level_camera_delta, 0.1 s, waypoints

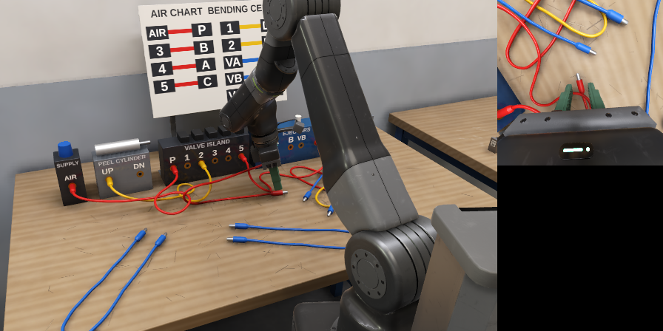R 85 599 1015, 26 97 0, 2 -1 -100, 30. Base. Camera 642, 1 48 88, 100 -2 0

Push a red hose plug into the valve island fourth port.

R500526500500505501470 B500500500
